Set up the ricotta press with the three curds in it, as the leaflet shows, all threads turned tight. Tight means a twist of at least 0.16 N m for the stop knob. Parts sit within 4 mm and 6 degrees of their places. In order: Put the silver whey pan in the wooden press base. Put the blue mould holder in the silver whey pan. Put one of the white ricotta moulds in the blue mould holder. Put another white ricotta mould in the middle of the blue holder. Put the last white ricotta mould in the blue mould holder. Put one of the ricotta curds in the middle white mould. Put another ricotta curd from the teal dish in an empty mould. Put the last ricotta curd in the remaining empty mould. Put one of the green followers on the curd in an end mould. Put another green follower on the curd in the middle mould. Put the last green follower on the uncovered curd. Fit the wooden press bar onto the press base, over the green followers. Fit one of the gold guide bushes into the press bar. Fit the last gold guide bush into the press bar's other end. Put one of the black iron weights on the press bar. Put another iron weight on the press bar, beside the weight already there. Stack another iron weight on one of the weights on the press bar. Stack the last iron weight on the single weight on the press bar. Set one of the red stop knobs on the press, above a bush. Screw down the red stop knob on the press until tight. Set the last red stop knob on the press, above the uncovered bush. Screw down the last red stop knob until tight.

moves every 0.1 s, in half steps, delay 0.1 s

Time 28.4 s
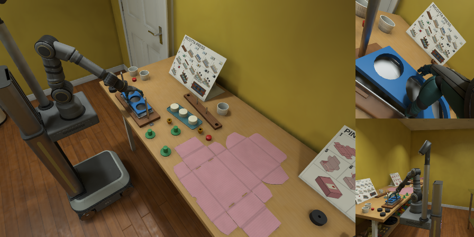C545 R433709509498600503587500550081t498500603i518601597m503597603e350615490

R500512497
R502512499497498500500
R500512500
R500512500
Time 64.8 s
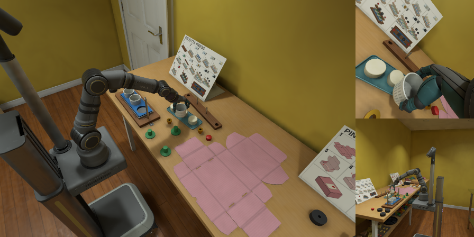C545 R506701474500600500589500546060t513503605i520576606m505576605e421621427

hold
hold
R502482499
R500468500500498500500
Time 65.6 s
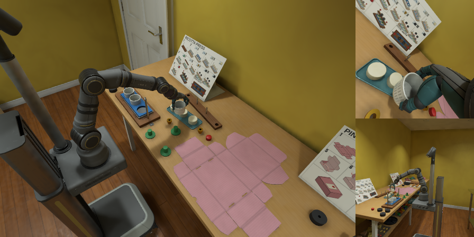C545 R504696475500600500587500549060t513503605i520576606m505576605e419620425

R404496558500466500500
R388498565500458500500t501510500i499496500
R380502564500454500500
R378504560501452502500
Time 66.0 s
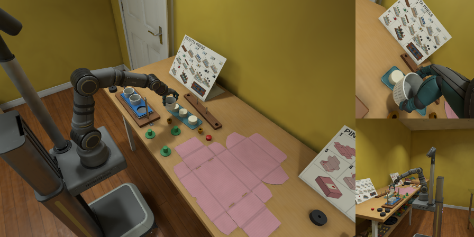C545 R489695485500600500576500565060t513503605i520576606m505576605e414618422

R373508551500452503500
R370510541500452503500
R370516524500456500500
R375520507500462500500
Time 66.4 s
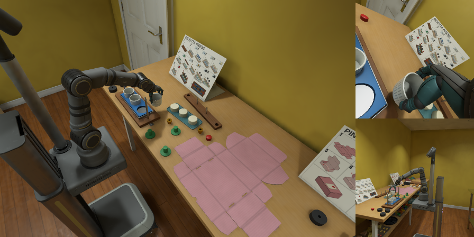C545 R468696493500600500556500583060t513503605i520576605m505576605e408616418

R393524488500472500500
R417526477
R449528479
R475530484
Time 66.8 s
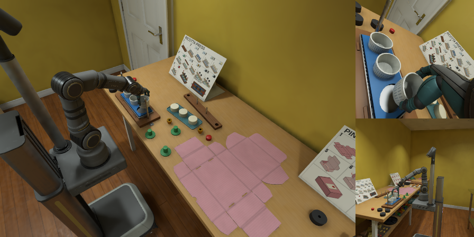C545 R451700492501600500543500590060t513503605i520576605m505576605e402615412

R491522492
hold
hold
hold
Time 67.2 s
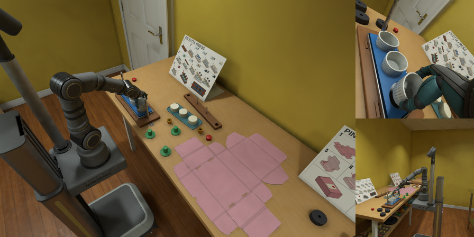C545 R448704490500600500543500590060t513503605i520576605m505576605e402615411

Rt499509500
hold
R502500499500498500500
hold
R500504500
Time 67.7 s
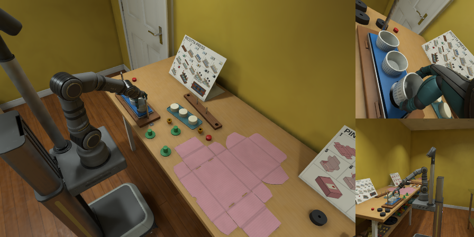C545 R448704490500600500543500590060t513503605i520576605m505576605e402615411

R500508500500500497500
R500512500
R500512500
R502512499
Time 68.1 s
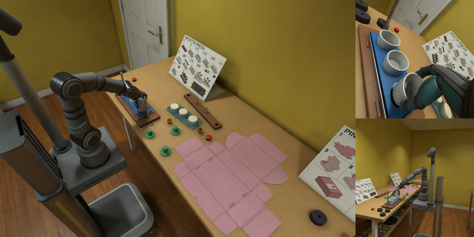C545 R448705490501600500542500591060t513503605i520576605m505576605e402615412

R502512499
R503514498
R502514499
R502514496
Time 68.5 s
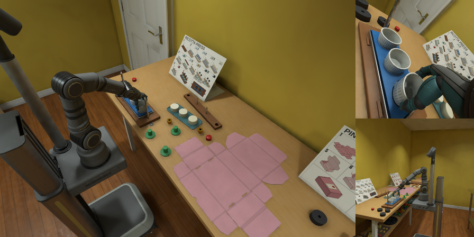C545 R448707490502600500542499591060t513503605i520576605m505576605e403615413

R502512496
R502510496
R502508499
hold
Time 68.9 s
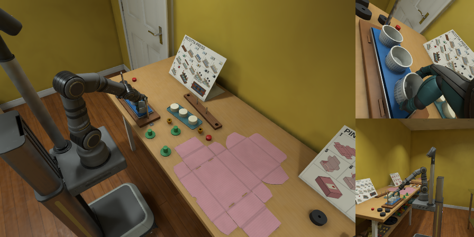C545 R448709490502600500542499591060t513503605i520576605m505576605e403615414

hold
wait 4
R503502500
hold
hold
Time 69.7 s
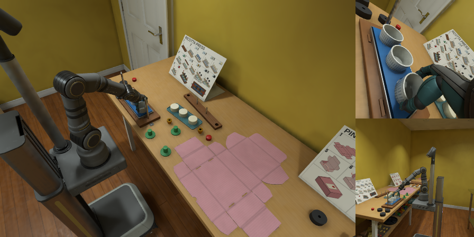C545 R448710490502600500542499591060t513503605i520575605m505576605e404615414

hold
R502500499t500507500i499497500m501496499
Rt500502500i500499500m500499500
R502498499t500499500i500501500m500501500
R502494499t500499500i500501500m500501500
R502484499t500498500i500502500m500502500
R503472500t500498500i500503500m500503500
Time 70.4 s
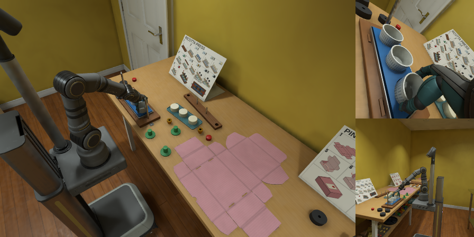C545 R448710490502600500542499591063t513501604i520577605m505577605e403615414

R503456500t500495500i500506500m500506500
R501444502t500493500i500507500m500507500
R500420503500502500500
R499398506500504500500m500503500
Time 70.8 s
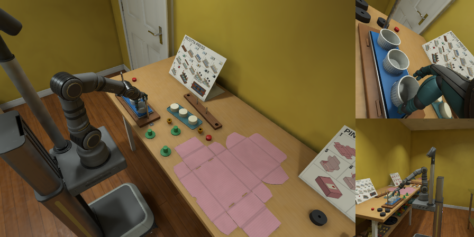C545 R448704490502600500542499591074t513496604i520583605m506583605e401615411

R500378510500508500500
R504366515500510500500
R507362520500512500500
R515360523500514500500
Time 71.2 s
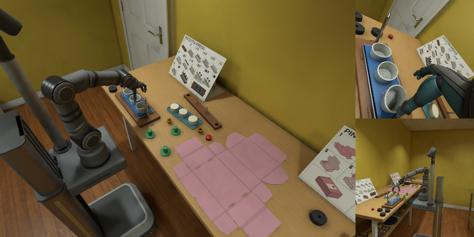C545 R448686491502600500545499589080t513493604i520585605m506585605e396615405

R530362523500516500500
R546368520501516502500
R566378518501516502500
R584388511501516502500
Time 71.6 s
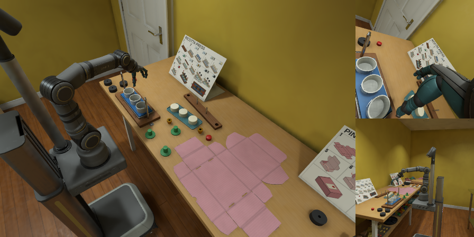C545 R452664495502600500552499585080t513493604i520585605m506585605e396615406

R604406501500518500500
R618422493500518500500
R629442482500518500500
R635460475500518500500
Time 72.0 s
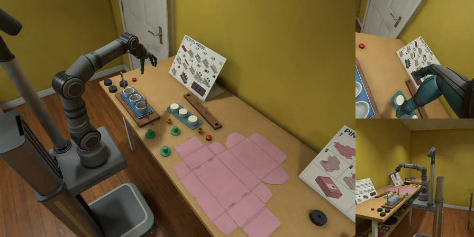C545 R467647496501600500561500580080t513493604i520585605m506585605e404615414

R637482466500518500500
R637502459500518500500
R633522454500518500500
R628540447502518499500
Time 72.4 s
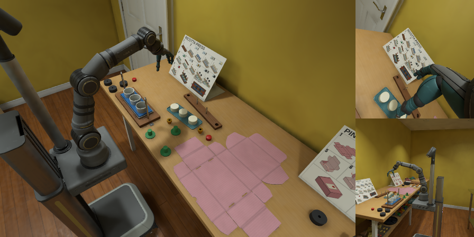C545 R488643491500600500568500573080t513493604i520585605m506585605e416618422

R618560448502518499500
R609576445502516499500
R594590446500516500500
R583602447500514500500
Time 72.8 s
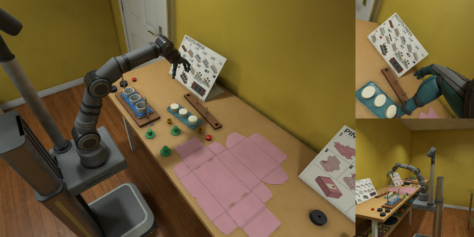C545 R508651483500600500575500566080t513493604i520585605m506585605e425622424

R569614452500514500500
R557624456500512500500
R543630464500510500500
R531636471500508500500
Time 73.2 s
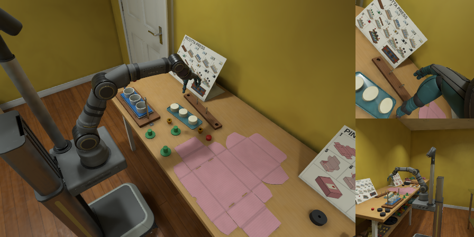C545 R520668475500600500580500560080t513493604i520585605m506585605e431625424

R518638481
R509640488
R504634495
R500624497
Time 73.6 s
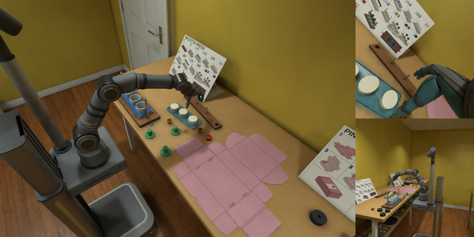C545 R524691472499600500582500557080t513493604i520585605m506585605e434627424

R500600500
R500576500
R500544500
R500522500
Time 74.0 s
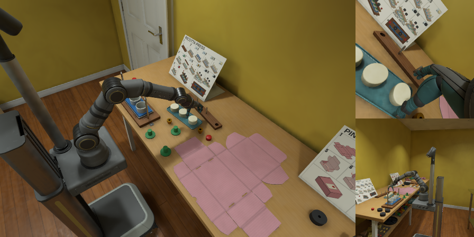C545 R525709471500600500582500557080t513493604i520585605m506585605e439631425

hold
hold
hold
R499514498t500503500i500497500m500497500
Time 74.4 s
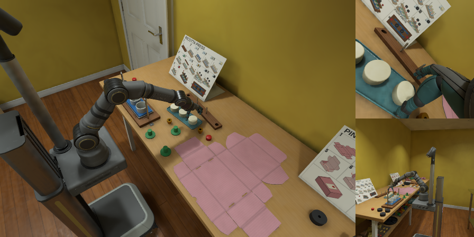C545 R525712471500600500582500557080t513493604i520585605m506585605e440632425

R499526498t500505500i500495500m500495500
R499532498t500505500m500495500
R500526500t500505500i500496500m500495500
R500516500i500499500m500498500
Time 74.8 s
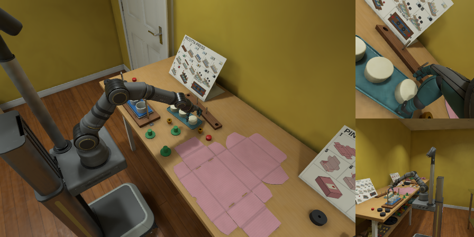C545 R524715471500600500582500557069t513498605i520580605m505581605e441632425

Rt500506501i500497500m500497500
Rt500501500i501500500m500499500
Rt500504500i500498500m500497500
Rt500498500i500499500m500499500
Rt500498500m500501500
Rt500503500i500496500m500495500
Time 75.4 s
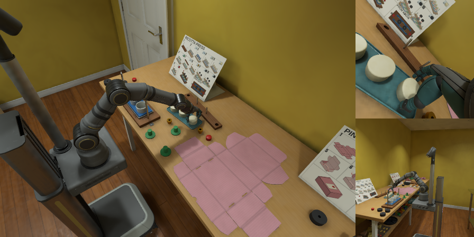C545 R524717471500600500582500557062t513503605i520577605m505577605e442633425

Rt500510500i500490500m500489500
Ri500489500m500488500
Rt500509500i500490500m500495500
Rt500498500i500501500m500499500
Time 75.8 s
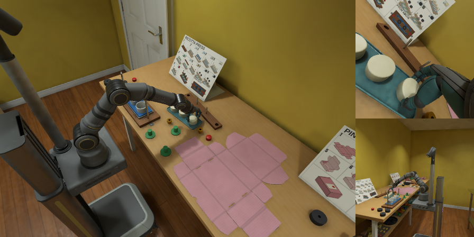C545 R524717471500600500582500557048t513508605i520568606m505569606e442633425

Rt500503499i500500499m500498499
Rt500504499
R500498500t500506500i500498500m500497500
R499488498t500506500i500496500m500496500
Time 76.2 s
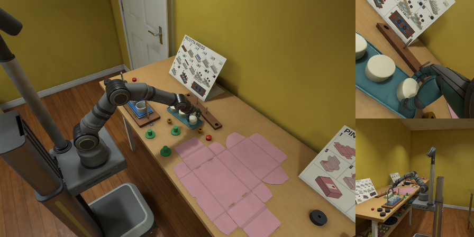C545 R524717471500600500582500557048t513508604i520568605m505569605e442633425

R496470501500498500500
R481452505500494500500m500496499
R457436510500490500500
R427428520500486500500
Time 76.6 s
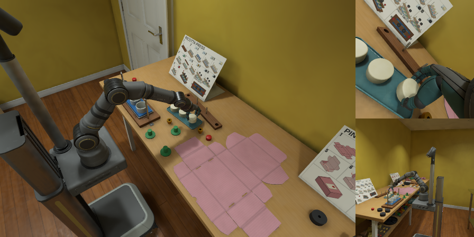C545 R523712472500600500581500559046t513509605i520567605m505567605e440632425

R405426530500482500500
R386432539500480500500
R378442545500478500500
R372452550500476500500
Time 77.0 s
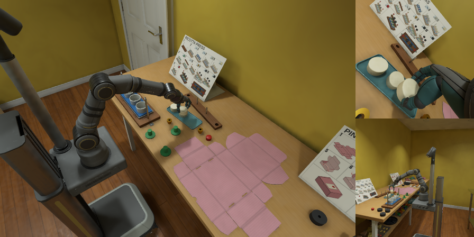C545 R508701477500600500575500566045t513509605i520566605m505567605e429623422

R370460554498474501500t501506500i499497500m500496500
R370468557498474501500
R369476559500474503500
R369482559501474502500
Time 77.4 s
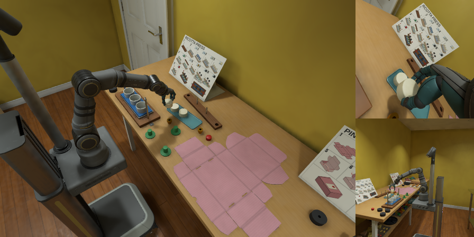C545 R486694485501600500565500576044t513509605i520566605m505566606e416618419

R370488561501474502500
R370492561500476500500
R369498562498476501500
R370502561498478501500
